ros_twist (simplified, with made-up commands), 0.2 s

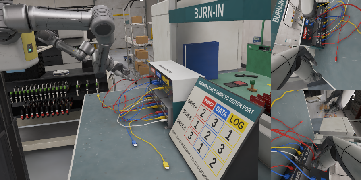R 611 176 197, 75 -19 -63, 24 97 0, 1, tips 16 36 135, 19 59 136, 7 49 68, -11 46 60. L 509 463 207, 35 45 -82, -80 60 0, 15, tips 15 -29 135, 16 -73 136, 7 -47 80, -11 -44 71. Base. Camera 458 -1206 523, 12 95 -28, 99 -15 -7

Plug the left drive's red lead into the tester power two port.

right_twist: {linear: {x: 0.144, y: 0.131, z: -0.011}, angular: {x: 0.09, y: -0.12, z: 0.66}}
right_gripper: {position: 0.000}
right_thumb: {thumb_x: -0.005, thumb_y: -0.005, thumb_z: -0.005}
right_index: {index_x: 0.000, index_y: 0.000, index_z: 0.000}
right_middle: {middle_x: 0.000, middle_y: 0.000, middle_z: 0.000}
right_ring: {ring_x: 0.000, ring_y: 0.000, ring_z: 0.000}
left_twist: {linear: {x: 0.000, y: 0.000, z: 0.000}, angular: {x: 0.00, y: 0.00, z: 0.00}}
left_gripper: {position: 0.015}
left_thumb: {thumb_x: 0.000, thumb_y: 0.000, thumb_z: 0.000}
left_index: {index_x: 0.000, index_y: 0.000, index_z: 0.000}
left_middle: {middle_x: 0.000, middle_y: 0.000, middle_z: 0.000}
left_ring: {ring_x: 0.000, ring_y: 0.000, ring_z: 0.000}
cmd_vel: {linear: {x: 0.000, y: 0.000}, angular: {z: 0.00}}
